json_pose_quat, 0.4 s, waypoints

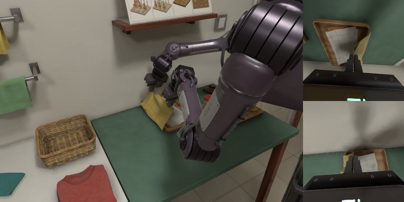R 647 -195 119, 51 -19 -84, -42 -90 -5, 3. L 477 -114 119, 42 -17 -89, 43 90 3, 2. Base. Camera 17 622 648, 53 -68 -51, -80 -59 -4
{"right": {"position": [0.647, -0.195, 0.119], "rotation": [0.037, 0.933, -0.216, 0.284], "gripper": 0.003}, "left": {"position": [0.477, -0.114, 0.119], "rotation": [0.231, 0.216, 0.948, -0.038], "gripper": 0.002}, "base": [0.000, 0.000, 0.000]}

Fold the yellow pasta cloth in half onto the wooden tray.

{"right": {"position": [0.632, -0.224, 0.103], "rotation": [0.012, 0.931, -0.220, 0.292], "gripper": 0.005}, "left": {"position": [0.462, -0.143, 0.103], "rotation": [0.244, 0.213, 0.946, -0.031], "gripper": 0.000}}
